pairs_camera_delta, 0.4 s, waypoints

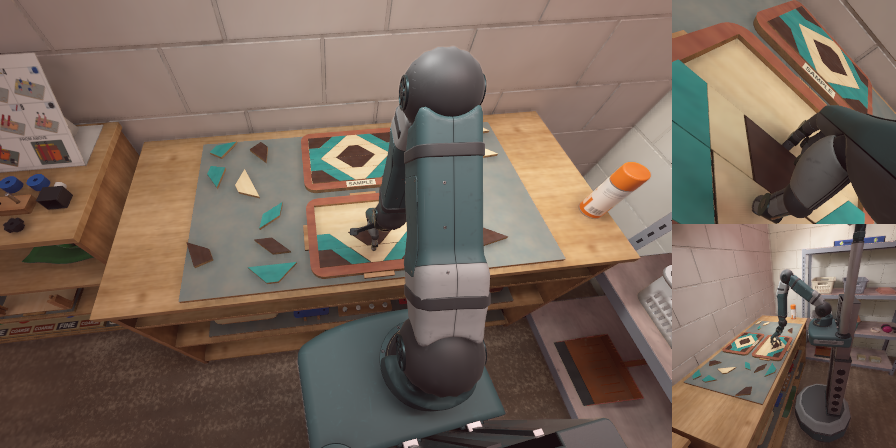R 109 38 942, 2 69 72, -7 -72 69, 43, tips 15 7 124, 15 86 125, 6 43 74. Base. Head -13 57. Camera 855, 0 -54 -84

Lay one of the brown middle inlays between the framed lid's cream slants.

position x=+0 y=-7 z=-3 rotation rx=+0.0 ry=-0.1 rz=+0.0 grip=+1 thumb thumb_x=-1 thumb_y=+0 thumb_z=+0 index index_x=+1 index_y=+0 index_z=+1 middle middle_x=+0 middle_y=+0 middle_z=-1 | base forward=+0 left=+0 turn_left=+0.0
